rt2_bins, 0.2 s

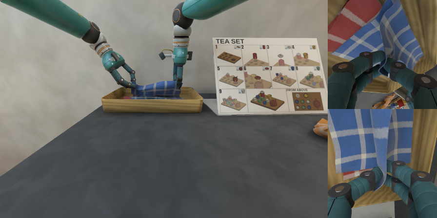R 689 -63 886, 18 1 -98, 98 0 18, 0, tips 0 -7 146, 12 4 147, -12 3 147. L 684 142 886, 3 -57 -82, 75 -53 39, 0, tips 0 9 147, 12 -4 147, -12 -4 148. Base. Head 0 23. Camera 192 0 974, 92 0 -39, 0 -100 0

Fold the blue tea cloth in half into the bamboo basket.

0 125 128 125 128 131 128 255 128 128 128 128 128 128 128 128 128 126 127 125 136 125 115 255 128 128 128 128 128 128 128 128 128 128 128 128 128 128
